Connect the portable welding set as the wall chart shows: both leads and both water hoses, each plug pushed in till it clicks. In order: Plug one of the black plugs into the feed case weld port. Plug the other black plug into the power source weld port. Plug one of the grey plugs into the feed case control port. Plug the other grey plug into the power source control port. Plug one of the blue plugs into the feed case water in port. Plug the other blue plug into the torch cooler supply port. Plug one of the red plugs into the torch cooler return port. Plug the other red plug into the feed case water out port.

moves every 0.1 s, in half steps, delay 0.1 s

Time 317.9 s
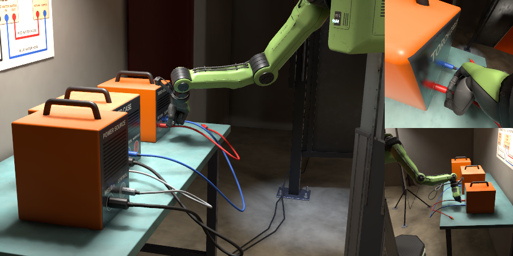C516 R482637737468594494533517593000t516536607i519555609m507545564r490542557e562579723

Rt501489501i498514499m500499508r500498507
R500500500500500500500t500491502i498509500r500500506
Rt500496500m499500504r500501503
Rt500500499
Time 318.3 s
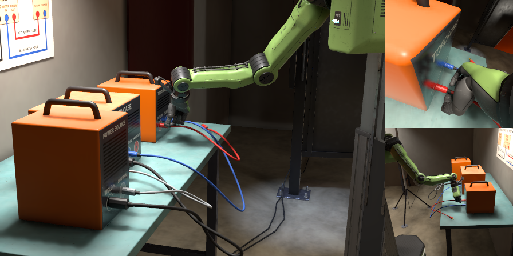C516 R481636736467594494533517593014t517526607i517568607m507543573r490540565e562579723

Rm500500501
Ri500499501
R503496499
R512478499504500500500
R523458498506500501500
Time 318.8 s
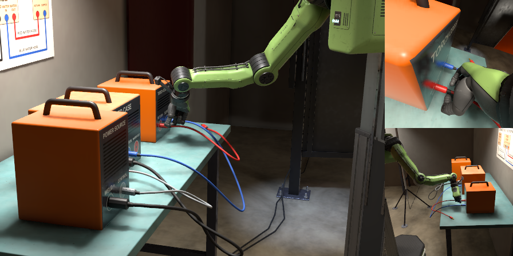C516 R482636736467594495533517593014t517526606i517568608m506543574r490540566e562579723

R538440501510502503500
R550434507513506502500
R559454530516512499500
R562480551517520497500
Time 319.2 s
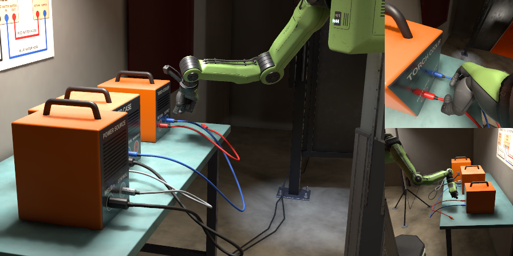C516 R490623738466594503535510593014t517526606i517568608m506543574r490540566e568579730

R561496566518526496500
R558502572520526496500
R557506573521526499500
R558512572521528504500
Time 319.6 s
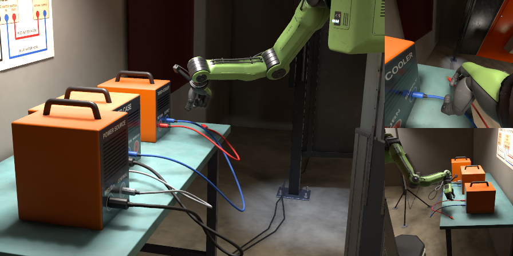C516 R505623754470592524553495585014t517526606i517568608m506543574r490540566e576575740

R558524567518528509500
R556538562514528512500
R550556552509526513500
R541568539503522513500
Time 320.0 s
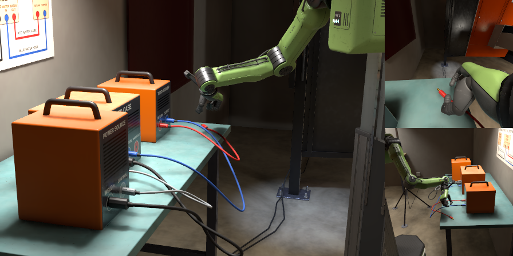C516 R515629767470587539568491573014t517526606i517568608m506543574r490540566e581574744

R525564522498514508500
R512550508496506503500
R504528502496502500500
hold
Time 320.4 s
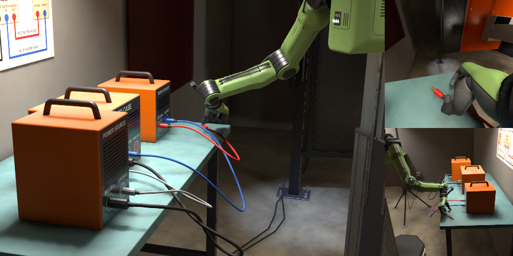C516 R520641771469586540574495567014t517526606i517568608m506543574r490540566e583577742

hold
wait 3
R499498497
hold
hold
